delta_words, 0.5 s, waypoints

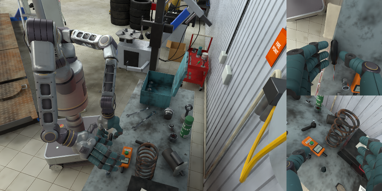R -110 905 550, 81 59 9, 37 -37 -85, 164, tips 0 -98 232, 37 94 235, 0 94 235, -37 95 235. L -168 1100 798, 0 100 0, 100 0 -1, 34, tips 0 32 231, 37 -31 234, 0 -31 234, -37 -31 234. Camera 1961, 5 65 76, 100 -7 0

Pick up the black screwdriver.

R right 0 open 1t500500500i500501500m500501500r500500500 L down 17 tipaway 0 open 1t500502501i500501500m500501500r500501500
